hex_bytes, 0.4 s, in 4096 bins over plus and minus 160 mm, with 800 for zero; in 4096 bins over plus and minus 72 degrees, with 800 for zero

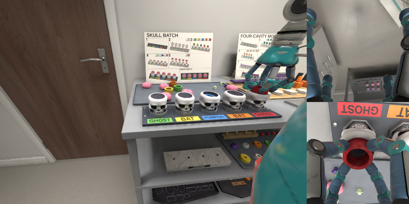R 375 125 336, 0 100 0, -80 0 59, 37, tips 0 -25 122, 25 0 122, 0 25 122, -25 0 122. L -489 -51 -96, 0 100 0, 75 0 66, 126, tips 0 73 123, 73 0 123, 0 -73 123, -73 0 123. Base. Head -41 29. Camera 214, 0 48 88, 100 0 0

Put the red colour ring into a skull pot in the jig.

7FC80482F800800800B1C80078C8238A380083280089A82F75E800832800800800800800800000800800800800800800800800800800800800800800800800800
